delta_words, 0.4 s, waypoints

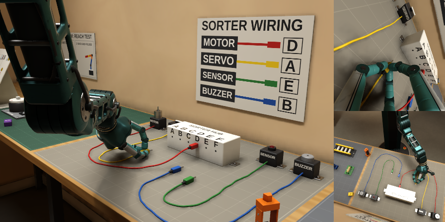R -71 350 937, 62 62 48, 77 -39 -50, 7, tips 0 -13 152, 6 3 148, -14 8 152. Camera 368, 0 24 97, 100 0 0

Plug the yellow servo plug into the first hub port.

R right 8 up 16 away 1 close 7t500504498i502501502m505497498
